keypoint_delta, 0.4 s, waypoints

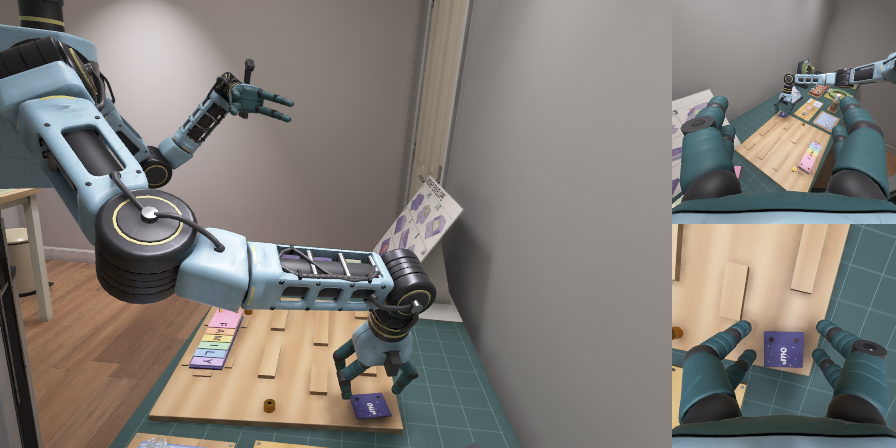R 85 424 562, -8 93 35, 97 0 23, 67, tips 19 -42 131, 19 42 131, -19 41 131, -19 -41 131. L -170 28 993, 53 16 -83, -83 -8 -55, 112, tips 19 66 131, 19 -66 131, -19 -66 131, -19 66 131. Base. Camera 481, 2 29 96, 100 -7 0

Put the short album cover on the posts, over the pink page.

R497525502502501500503501495t500500500i500500500m500500500r500501500 L500500500500500500500500500 B500500500
